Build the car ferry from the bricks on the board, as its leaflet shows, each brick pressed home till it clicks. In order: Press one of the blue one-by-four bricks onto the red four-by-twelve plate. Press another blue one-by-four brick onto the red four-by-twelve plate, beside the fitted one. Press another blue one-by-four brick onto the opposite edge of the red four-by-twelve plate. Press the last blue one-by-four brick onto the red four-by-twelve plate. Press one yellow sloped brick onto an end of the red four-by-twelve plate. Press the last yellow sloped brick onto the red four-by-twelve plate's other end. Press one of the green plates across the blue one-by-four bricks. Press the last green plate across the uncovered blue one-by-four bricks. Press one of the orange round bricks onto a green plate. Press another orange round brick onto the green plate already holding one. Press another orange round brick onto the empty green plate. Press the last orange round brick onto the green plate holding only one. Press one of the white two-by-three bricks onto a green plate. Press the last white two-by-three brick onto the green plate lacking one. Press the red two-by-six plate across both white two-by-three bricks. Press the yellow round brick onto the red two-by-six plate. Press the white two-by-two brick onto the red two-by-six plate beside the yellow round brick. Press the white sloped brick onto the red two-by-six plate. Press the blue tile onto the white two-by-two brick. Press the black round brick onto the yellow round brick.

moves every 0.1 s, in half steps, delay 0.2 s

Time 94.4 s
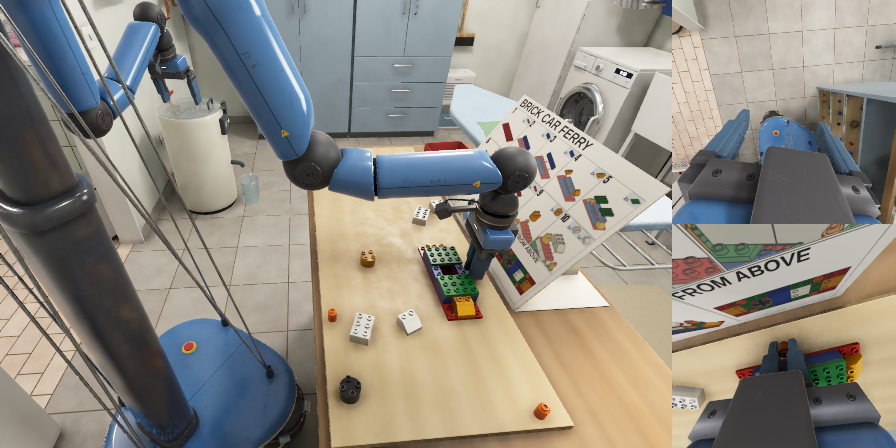C538 R572628378500600500500500400014e492571384 L386597526506598520598498481094e364579447

R492442504500484500500
R484456507500464500500
R475478513500444502500
R469492516500432502500
R467498516500426500500
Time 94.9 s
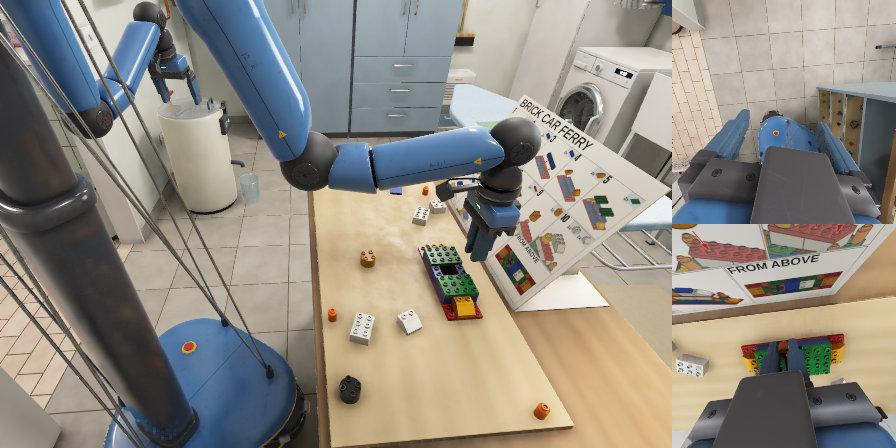C538 R569617380500600500527500404014e490572385 L386597526506598521598498482094e364579447

R465500516500424500500
R467500516500422500500
R467500516500422500500
R465500516500424500500
R465500518500424500500
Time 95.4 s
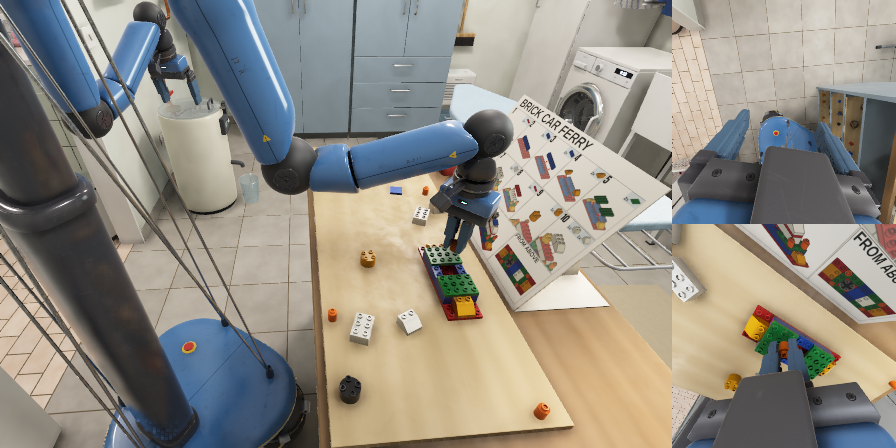C538 R560616384500600500581500441014e483574386 L386597526506598520598498482094e364579447

R469500516500426500500
R475504513500440502500
R481506509500458502500
R490508505500476500500
R496510502
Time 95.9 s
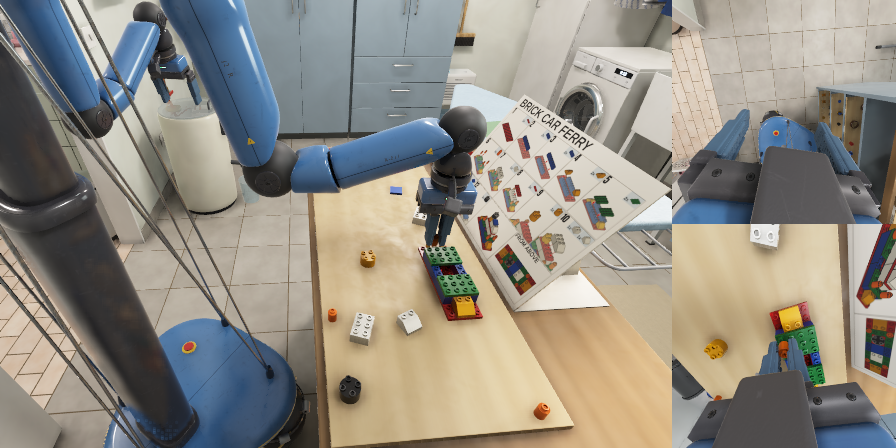C538 R552617388500600500600500502014e475577387 L386597526506598520598498482094e364579447

hold
hold
hold
R502504498
R502508496
R502508498
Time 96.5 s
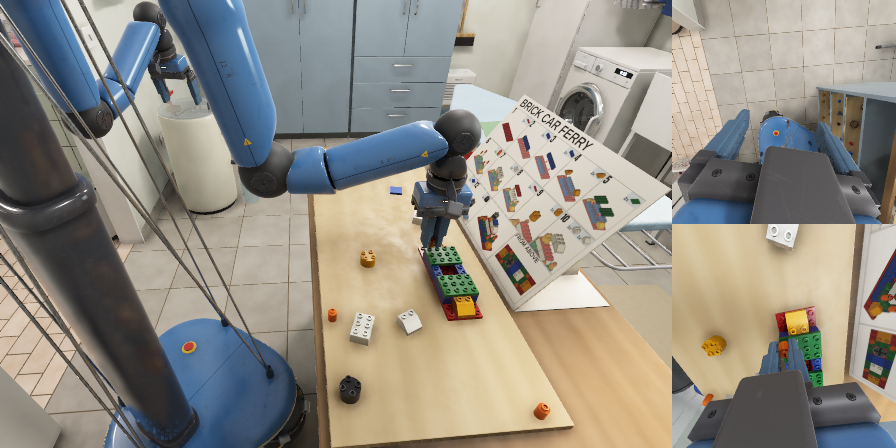C538 R551619389500600500600500509014e473577387 L386597526506598520598498481094e364579447

R500506500
hold
R498502502
R500502502
R502502500
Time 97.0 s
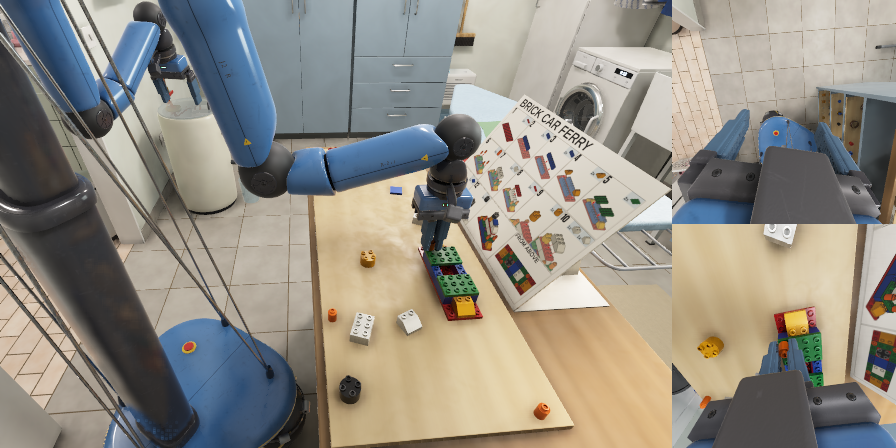C538 R551620388500600500600500509014e473577387 L386597526506598520598498481094e364579447

hold
R502502496
hold
R500502496
R498502498
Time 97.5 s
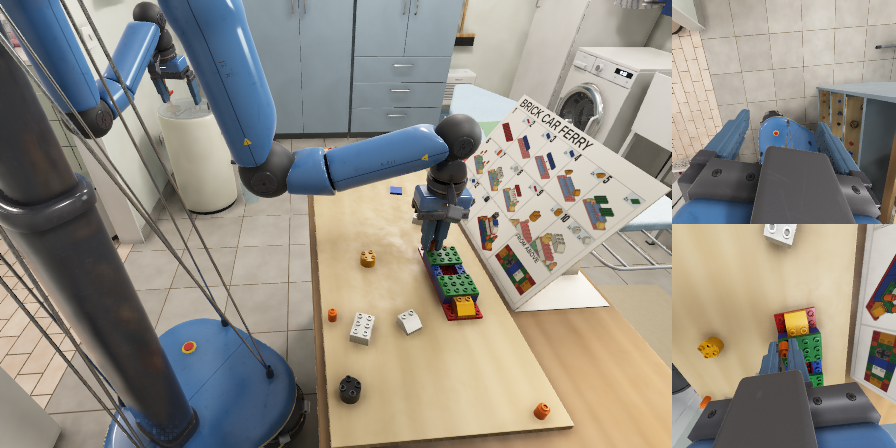C538 R552620388500600500600500509014e473577387 L386597526506598520598498482094e364579447

R496502500
R498502502
R500504504
R500508502
R500512500
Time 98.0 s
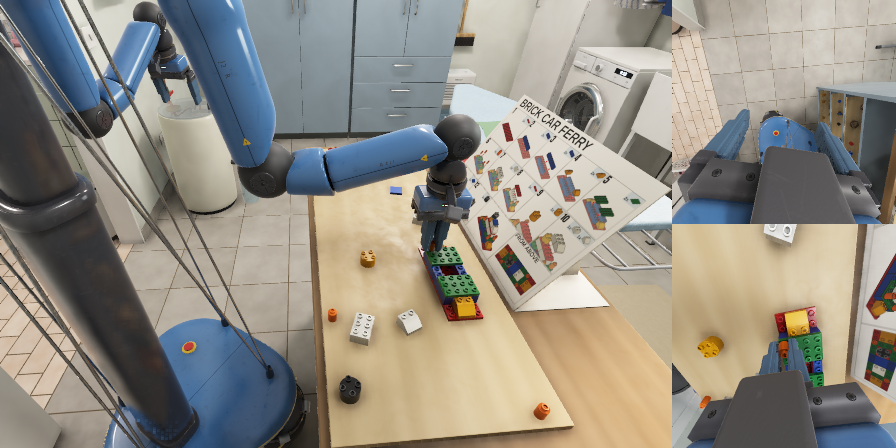C538 R551620388500600500600500509014e473577387 L386597526506598521598498481094e364579447

R500516500
hold
R500514500
R500510500
hold
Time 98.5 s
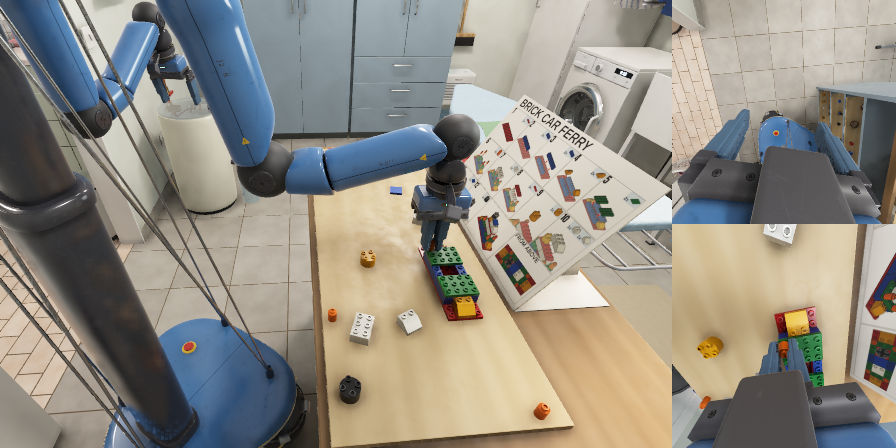C538 R551620388501600500600499509014e473577387 L386597526506598520598498481094e364579447

hold
R500508500
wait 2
R500500500
R500492500
hold
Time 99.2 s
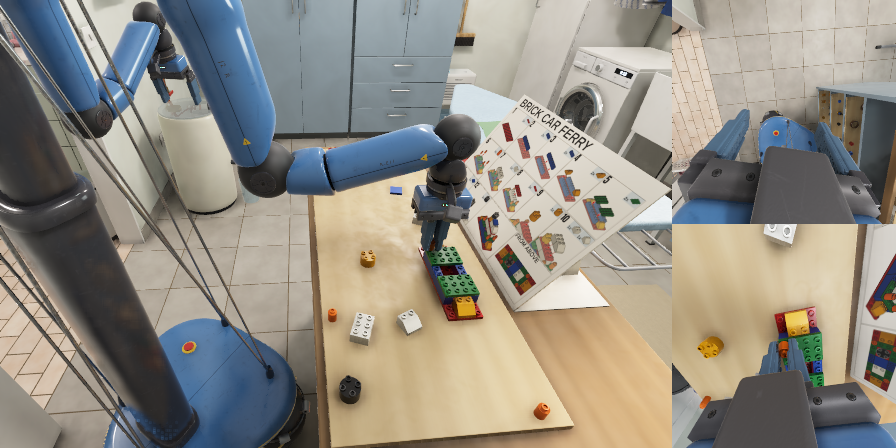C538 R551620388500600500600500509014e473577387 L386597526506598520598498482094e364579447

R502498498
R500504498
R500506500
R498504502
hold
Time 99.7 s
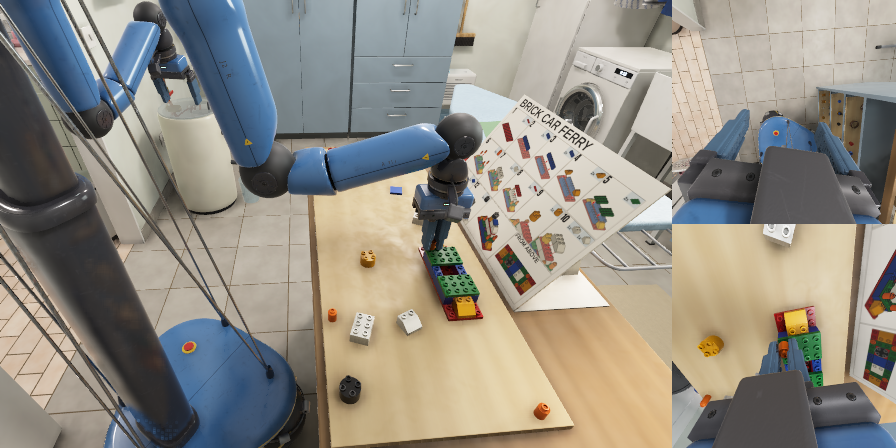C538 R552620388500600500600500509014e473577387 L386597526506598521598498481094e364579447

R500500502
R504500502
R504500500
R502500496
R500500494
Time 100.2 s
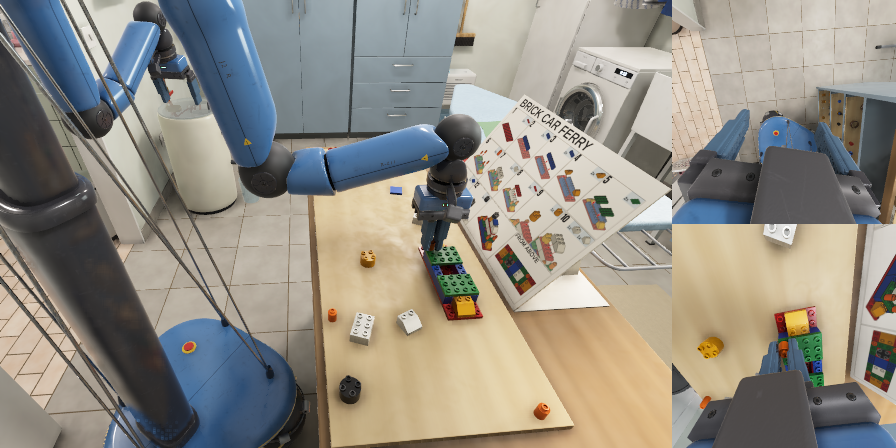C538 R552620388500600500600500509014e474577387 L386597526506598520598498481094e364579447

R498500496
R496500498
R494500502
R496502504
R500502504
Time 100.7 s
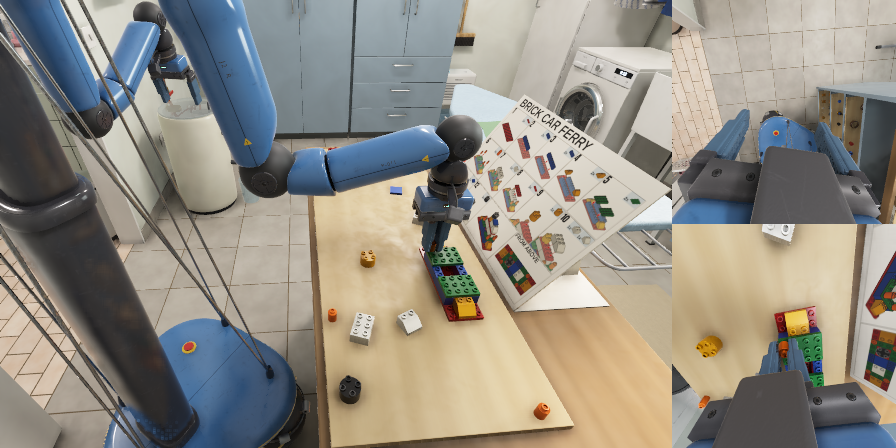C538 R552620388500600500600500509014e473577387 L386597526506598520598498481094e364579447

R502506502
R502510500
R502512498
hold
R502506498
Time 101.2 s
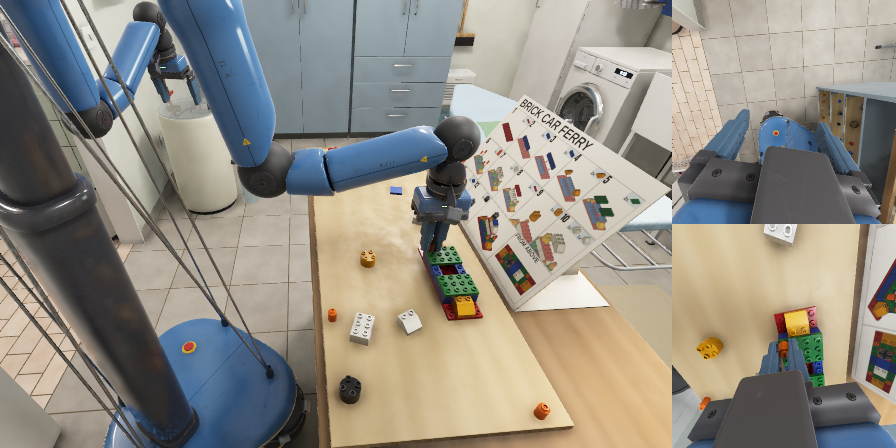C538 R551621388500600500600500509014e473577387 L386597526506598520598498481094e364579447

R502502498
R502500498
hold
hold
hold
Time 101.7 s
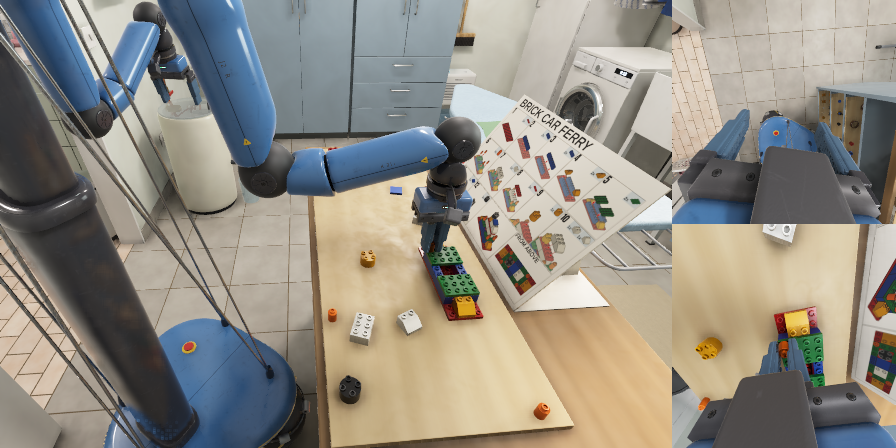C538 R552621388500600500600500509014e473577387 L386597526506598520598498481094e364579447

R498500500500500500517
hold
R500500500
hold
hold
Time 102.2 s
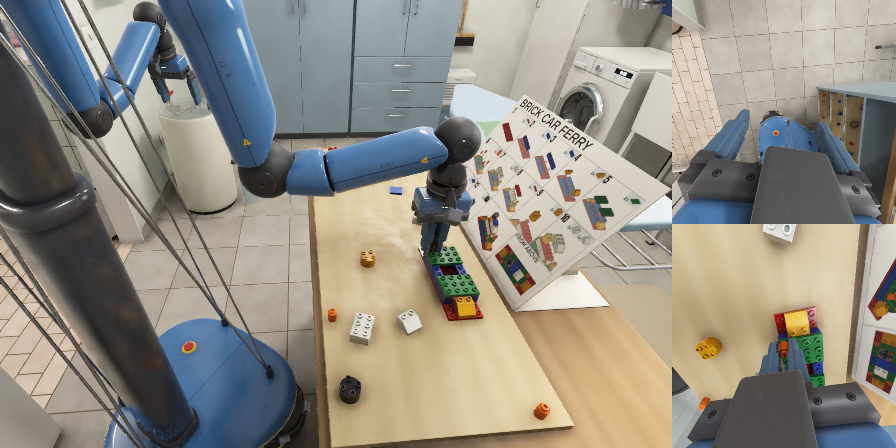C538 R551621388500600500600500509014e473577387 L386597526506598520598498481094e364579447

hold
R500494502
R500482502
R503472516500498500500
R509470543
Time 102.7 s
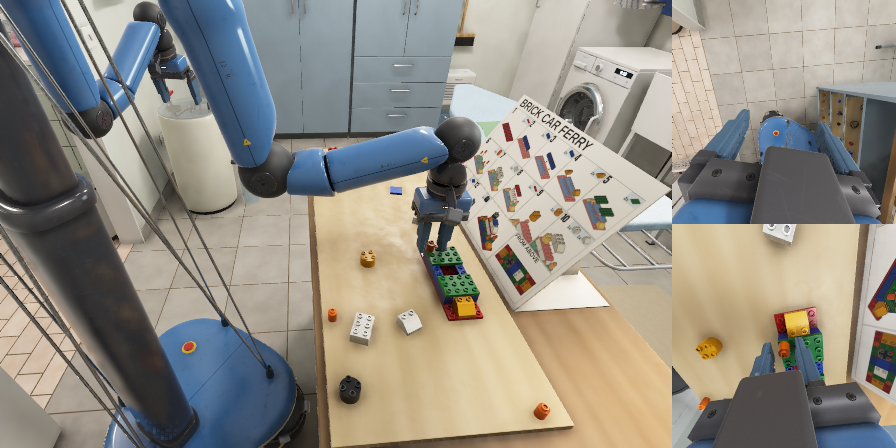C538 R551620388500600500600500509031e473577387 L386597526506598520598498481094e364579447

R514476575500498500500
R520490605500496500500
R521498623500496500500
R522500630502496500500
R522500630502496500500
